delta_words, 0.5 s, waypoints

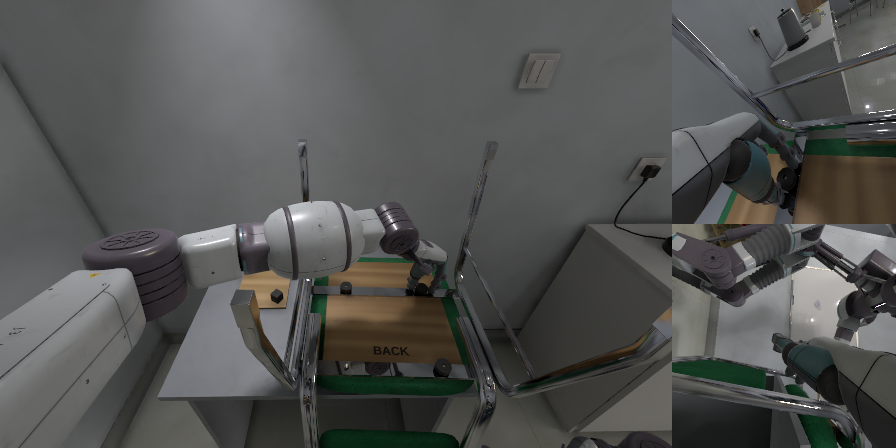R 320 704 214, -69 37 62, -72 -33 -61, 0, tips 83 118 98, 33 101 130, 7 105 137. L 227 562 510, 1 100 0, -84 0 -55, 3, tips 2 -41 153, 42 -74 155, 9 -56 87. Base. Head 0 35. Camera 1400, 0 58 81, 100 0 0

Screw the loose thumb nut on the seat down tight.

R right 0t501500500i500500500m500500500 L right 0 open 3t521500498i483501498m500500499 B500500500
